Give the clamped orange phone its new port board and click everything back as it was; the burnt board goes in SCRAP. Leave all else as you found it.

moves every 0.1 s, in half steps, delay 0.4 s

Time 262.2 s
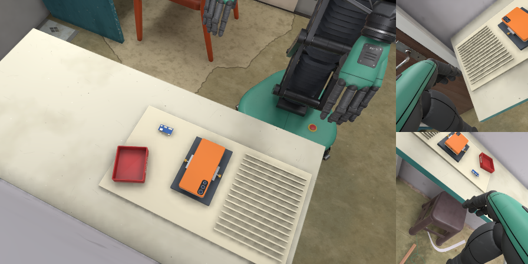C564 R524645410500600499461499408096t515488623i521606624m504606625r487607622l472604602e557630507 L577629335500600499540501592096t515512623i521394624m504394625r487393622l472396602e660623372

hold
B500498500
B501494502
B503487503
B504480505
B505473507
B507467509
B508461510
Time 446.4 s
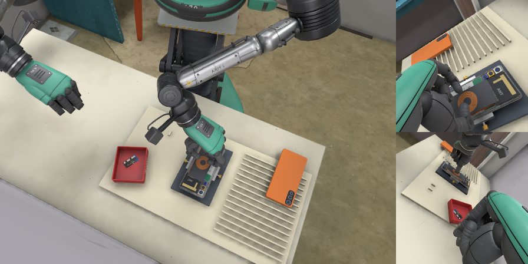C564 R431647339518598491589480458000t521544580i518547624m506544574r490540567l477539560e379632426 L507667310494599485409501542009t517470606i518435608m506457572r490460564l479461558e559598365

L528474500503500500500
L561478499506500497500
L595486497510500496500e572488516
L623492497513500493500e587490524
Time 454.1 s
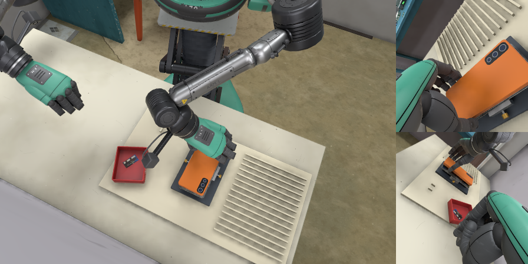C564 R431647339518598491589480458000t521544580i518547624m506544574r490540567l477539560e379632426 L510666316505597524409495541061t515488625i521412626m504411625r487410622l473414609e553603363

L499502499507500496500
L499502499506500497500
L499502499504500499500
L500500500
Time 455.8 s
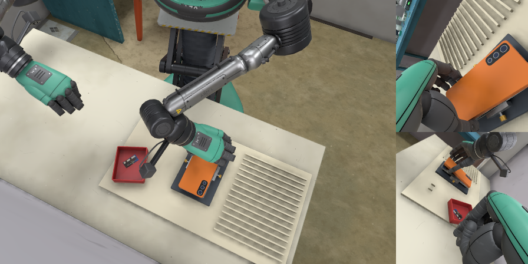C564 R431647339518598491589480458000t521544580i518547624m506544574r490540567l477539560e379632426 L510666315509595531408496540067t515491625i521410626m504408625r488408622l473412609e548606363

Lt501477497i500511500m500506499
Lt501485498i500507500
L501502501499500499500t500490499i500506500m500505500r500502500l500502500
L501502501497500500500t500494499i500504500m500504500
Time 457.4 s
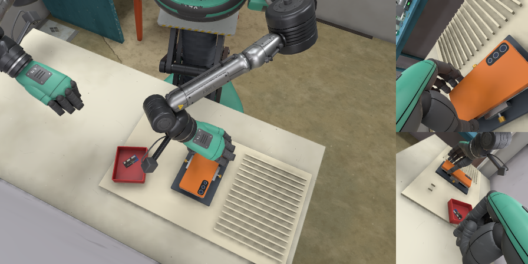C564 R431647339518598491589480458000t521544580i518547624m506544574r490540567l477539560e379632426 L510668315509597524408498540066t515491624i521409625m504410625r488415622l472414609e550605362

Lt500501500i501499500m500499500r500499500
Lt500502500i500498500m500498500r500498500l500498500
Lt500502500i500497500m500497500r500497500l501500500
Lt500503500i500497500m500497500r500497500l501499500
Lt500508500i500495500m500495500r500492500l500495499
Li500497500m500498500
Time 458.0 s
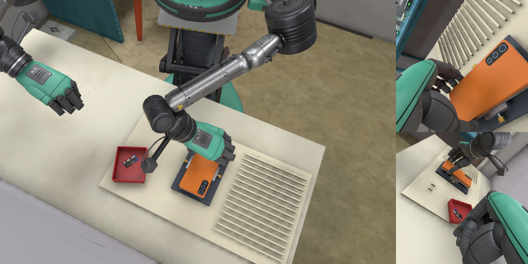C564 R431647339518598491589480458000t521544580i518547624m506544574r490540567l477539560e379632426 L510668315509597524408499540068t515492624i521409625m504409625r488414622l472413609e550605362

Li500501500l499494498
Lt500502500m500501500
hold
L500494500
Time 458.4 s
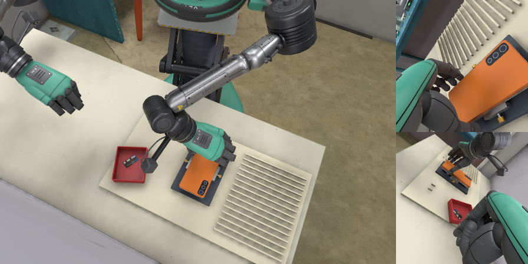C564 R431647339518598491589480458000t521544580i518547624m506544574r490540567l477539560e379632426 L510668315509597524408499540080t515499624i521403625m504405625r488406622l472408608e550605362

L500490500
L500486500
L500482500e499488504
L500478500e500486506
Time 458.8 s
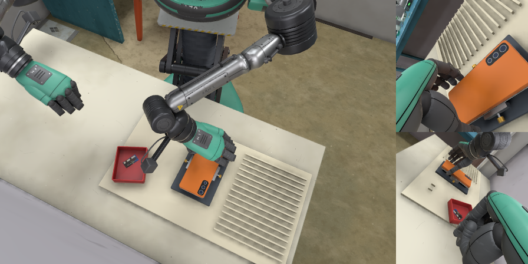C564 R431647339518598491589480458000t521544580i518547624m506544574r490540567l477539560e379632426 L510668315509597524408499540080t515501624i521406625m504405625r488405622l472405607e550605362

L500478500499500501500e501486504
L500486497491502503500
L499494496484502504500
L497496491477502508500
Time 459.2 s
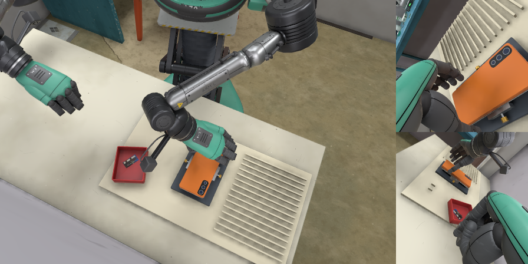C564 R431647339518598491589480458000t521544580i518547624m506544574r490540567l477539560e379632426 L510665315509597524408498540080t515501624i521406625m504405625r488405622l472405607e550603363

L497498491473502510500
L497498491473502510500
L496498493480502508500
L499498496489500506500
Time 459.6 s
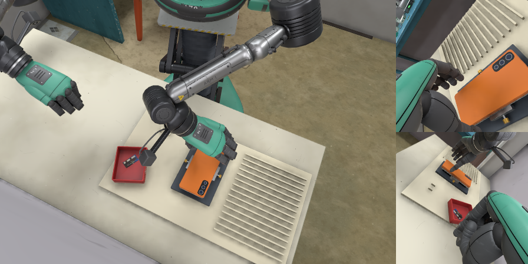C564 R431647339518598491589480458000t521544580i518547624m506544574r490540567l477539560e379632426 L509663314506599514409500542080t515501624i521406625m504405625r488405622l472405607e553601364

hold
hold
hold
L496500493t500494500i500505500m500505500r500506500l501505502
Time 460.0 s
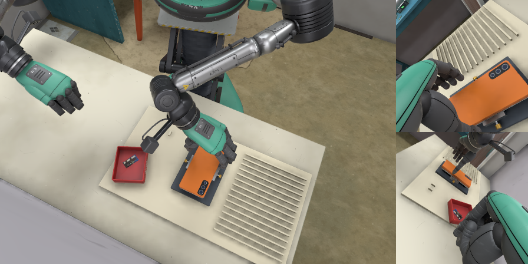C564 R431647339518598491589480458000t521544580i518547624m506544574r490540567l477539560e379632426 L509663312501600500410501543080t515501624i521406625m504405625r488405622l472405607e557599364

L493502487t500489500i500511500m500511500r500511500l501510502
L492502483t500488500i500512500m500512500r500512500l500511502
L492502483t500489500i500511500m500512500r500511500l500508500
L490502481t500495500i500502500m500501500r500505500
L492502483t501483498i500508499m500504499r500504500l500503500
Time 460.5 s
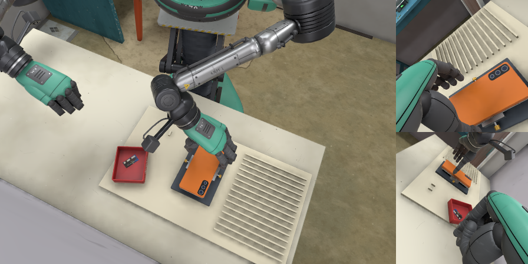C564 R431647339518598491589480458000t521544580i518547624m506544574r490540567l477539560e379632426 L508663311501600499409501542074t515497624i521409626m504408625r488409622l472408608e556600364

Lt500499500i500503500m500503500l500502500
Lt500493499i500506499m500505499
Lt500505500i500499500m500502500
L500498500t500503500
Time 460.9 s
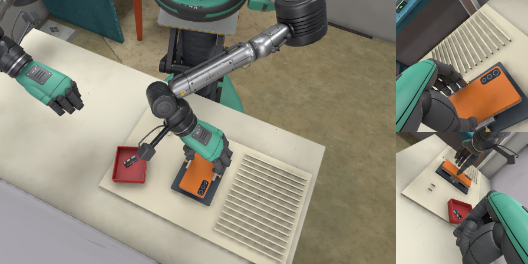C564 R431647339518598491589480458000t521544580i518547624m506544574r490540567l477539560e379632426 L506664307501600500409501542051t515485624i521420626m504419625r488421622l473419609e553601364

hold
hold
L500504500
L500506500
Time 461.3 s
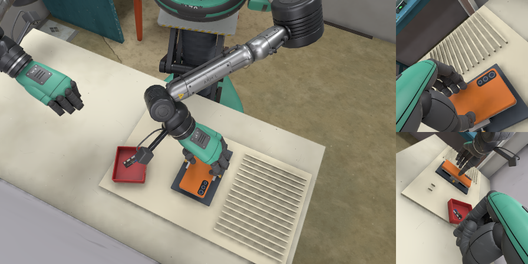C564 R431647339518598491589480458000t521544580i518547624m506544574r490540567l477539560e379632426 L506664306501600499409501542041t515480624i521425625m504423625r488422622l473420609e552602364

L501508501e500500500
L501510501e500498500
L500510500e497500500
L500512500
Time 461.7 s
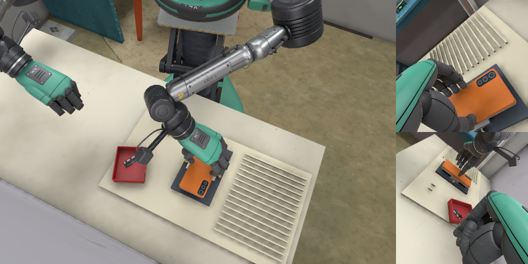C564 R431647339518598491589480458000t521544580i518547624m506544574r490540567l477539560e379632426 L506664306501600499409501542044t515482624i521423625m504423625r488422622l473420609e552602363

L500518500t500501501
L500522500
L500528500m500500501
L500536500i500500501
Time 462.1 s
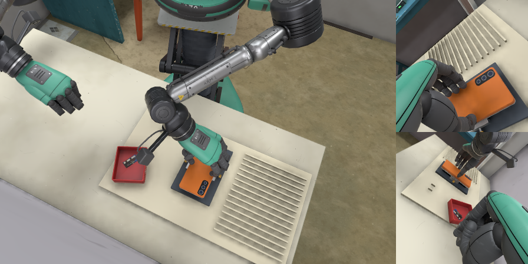C564 R431647339518598491589480458000t521544580i518547624m506544574r490540567l477539560e379632426 L506665306500600499409501542044t515482624i521423625m504423625r488422622l473420609e552602364

Lt500502501
hold
L500526500
L500516500t501503501
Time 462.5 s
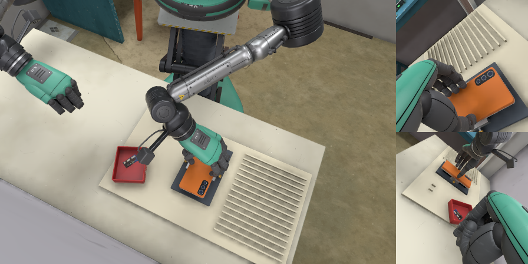C564 R431647340518598491589480458000t521544580i518547624m506544574r490540567l477539560e379632426 L506666306499600498409500542044t515482624i521423625m504423625r488422622l473420609e552602363

L501506499
L500494500
L500484500t501503500
L500474500
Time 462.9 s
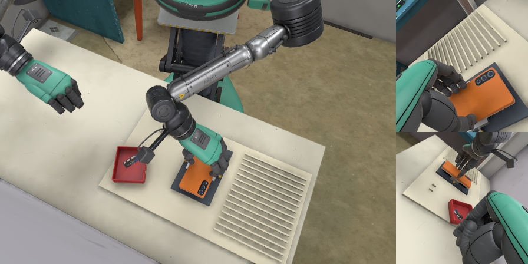C564 R431647339518598491589480458000t521544580i518547624m506544574r490540567l477539560e379632426 L506665306500600498409501542044t515482625i521423626m504423625r488422622l473420609e552602363

L501480501t500499499i500500499
hold
L500500500
hold
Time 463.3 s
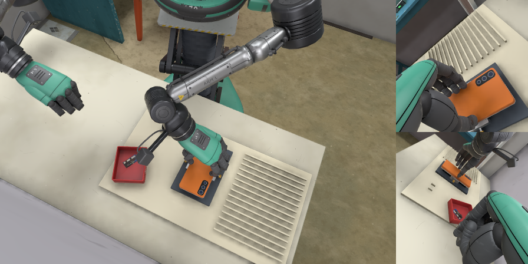C564 R431647339518598491589480458000t521544580i518547624m506544574r490540567l477539560e379632426 L506664306501600499409501542047t516485625i521423626m504423626r488422622l473420609e552601364

L500498500t499503500i500497500m500497499r500497500l500497500
L501486501t499508500i500491500m500491499r500492500l500492500
L503470503500502500500t500513500i500486500m500486500r500487500l500491500e503484506
L513458510500510500500t500516500i500484500m500484500r500484500l500489498e522470512
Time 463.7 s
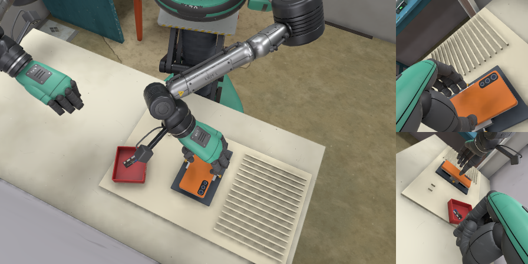C564 R431647339518598491589480458000t521544580i518547624m506544574r490540567l477539560e379632426 L506662306501600499409501542045t516484624i521424625m504423626r488422622l473420609e552601364

L525454517500522500500t500517500i500483500m500483500r500484500l500489496e549462516
L541454527500534500500t500516499m500485500r500485500l500487494
L552456536500544500500i500494500m500490500r500490500l500490495
L555460539500546500500i500496499
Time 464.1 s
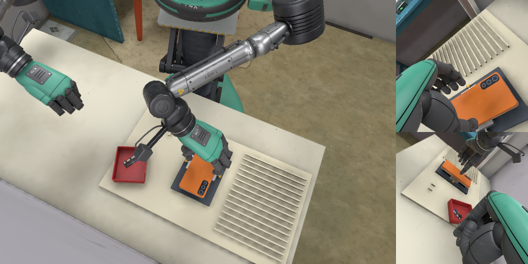C564 R431647339518598491589480458000t521544580i518547624m506544574r490540567l477539560e379632426 L506658306501600499410501543067t515494624i521412625m504412625r488412622l472411609e554598365

L550462535500544500500
L539470526500534500500
L527478519501524501500
L513490510503512500500
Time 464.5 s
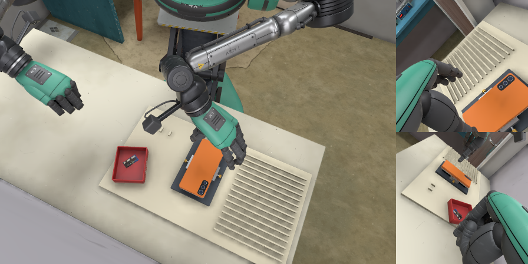C564 R431647339518598491589480458000t521544580i518547624m506544574r490540567l477539560e379632426 L515649312501600499424501565096t515511623i521396625m504394626r488394622l472397603e573591371

L504496504501504499500
hold
L500500500
hold
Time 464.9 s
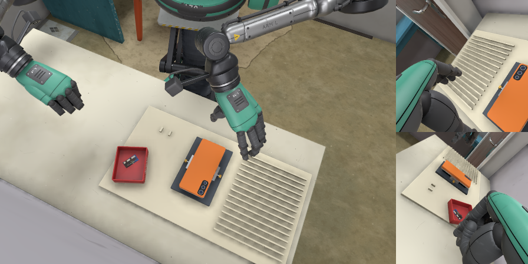C564 R431647339518598491589480458000t521544580i518547624m506544574r490540567l477539560e379632426 L522643318500600499441501580096t515512623i521394624m504394625r488393622l472396602e585590376

hold
hold
hold
hold
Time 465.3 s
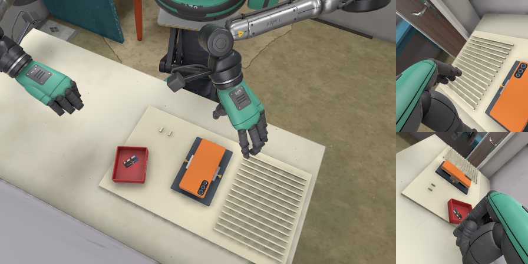C564 R431647339518598491589480458000t521544580i518547624m506544574r490540567l477539560e379632426 L522643318500600499441501581096t515512623i521394624m504394625r488393622l472396602e584590375

hold
hold
hold
hold
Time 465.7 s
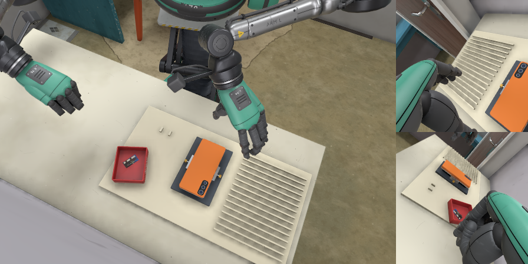C564 R431647339518598491589480458000t521544580i518547624m506544574r490540567l477539560e379632426 L522643318500600499441501581096t515512623i521394624m504394625r488393622l472396602e584590375

hold
hold
hold
hold
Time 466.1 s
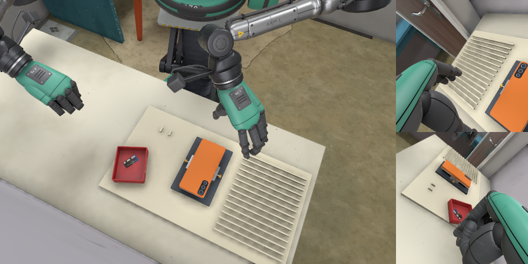C564 R431647339518598491589480458000t521544580i518547624m506544574r490540567l477539560e379632426 L522643318500600499441501581096t515512623i521394624m504394625r488393622l472396602e584590375

done
